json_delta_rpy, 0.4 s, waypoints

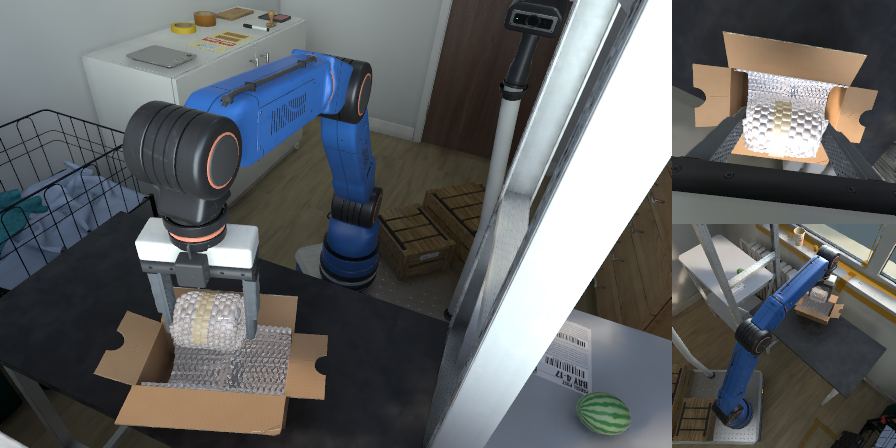R 802 517 166, 0 0 -100, -91 41 0, 97. Camera 827 918 659, -35 -70 -62, -92 38 8

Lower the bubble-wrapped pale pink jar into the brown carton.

{"arm": {"position": {"x": -0.6, "y": 0.3, "z": -83.0}, "rotation": {"roll": -0.4, "pitch": -0.3, "yaw": 0.1}, "grip": 0.68}}
